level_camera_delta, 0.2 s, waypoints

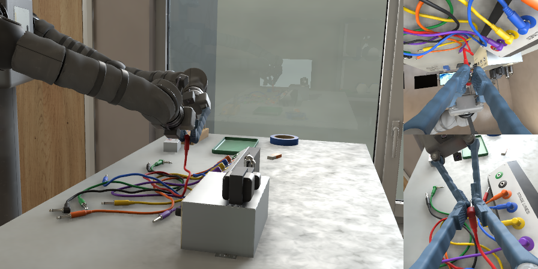R -33 241 1280, 22 45 86, 97 -2 -24, 13. L -24 255 1310, -1 52 -86, 95 -27 -18, 5. Camera 388, 0 18 98, 100 -2 0

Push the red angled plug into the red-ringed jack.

R500500500500500500487 L500500500500500501513
